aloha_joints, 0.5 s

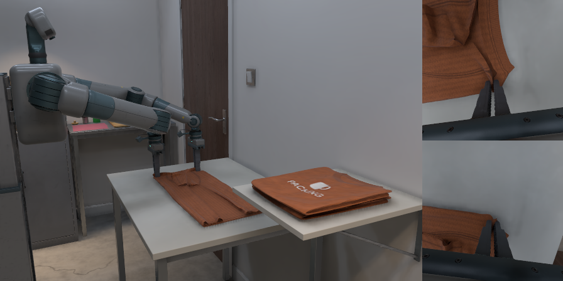R joints 71 -6 -98 73 73 -82 83, 546 151 816, 0 -5 -100, 0 100 -5, 7. L joints 79 14 -107 47 -83 66 -147, 768 150 816, 1 -5 -100, 1 100 -5, 8. Torso joints 775. Base. Camera 55 -1622 1411, 40 89 -23, 91 -41 -1
[1.374, 0.239, -1.861, 0.821, -1.441, 1.158, -2.569, 0.06, 1.243, -0.112, -1.717, 1.280, 1.271, -1.424, 1.446, 0.06, 0.775, 0.000, 0.000, 0.000]

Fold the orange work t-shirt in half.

[1.431, 0.252, -1.858, 0.890, -1.436, 1.206, -2.509, 0.05, 1.288, -0.068, -1.678, 1.371, 1.301, -1.473, 1.475, 0.05, 0.775, 0.000, 0.000, 0.000]
